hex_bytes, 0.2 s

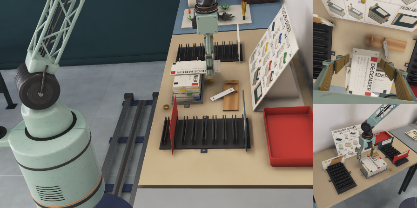R 117 841 1507, 0 100 0, -11 0 -99, 126. Camera 942, -8 56 83, 99 13 0

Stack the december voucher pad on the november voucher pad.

8008018007FF7F880278A
